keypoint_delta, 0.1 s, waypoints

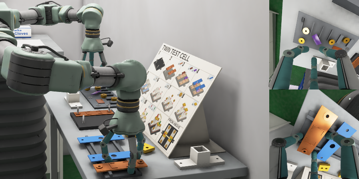R -4 512 1119, 0 100 0, -33 0 94, 71, tips 0 -44 147, 38 21 147, -38 22 147. L -160 433 1819, 0 100 0, 94 0 -35, 34, tips 0 25 147, 22 -13 147, -22 -13 147. Base. Camera 535, 1 27 96, 100 -4 0

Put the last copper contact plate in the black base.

R501501501491499519506500476t500508500i496498500m508495500 L500500500505500498496500502t500500500i500500500m500500500 B499501500
